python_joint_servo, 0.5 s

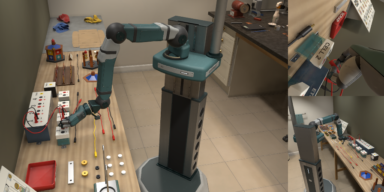R joints 29 73 98 -67 -79, 609 -342 109, 36 -88 -31, 92 38 0, 0, tips 23 37 106, 19 56 108, 7 45 63. Torso joints 828. Base. Camera 1353 645 947, -72 -47 -50, -55 83 1
arm.servo_j([0.510, 1.280, 1.714, -1.176, -1.379])
arm.gripper.move(0.000)
arm.move_thumb(0.023, 0.037, 0.106)
arm.move_index(0.019, 0.056, 0.108)
arm.move_middle(0.007, 0.045, 0.063)
torso.move(0.828)
base.move(0.000, 0.000, 0.000)

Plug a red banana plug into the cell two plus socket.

arm.servo_j([0.500, 1.281, 1.706, -1.193, -1.598])
arm.move_thumb(0.018, 0.044, 0.101)
arm.move_index(0.021, 0.046, 0.102)
arm.move_middle(0.007, 0.045, 0.061)
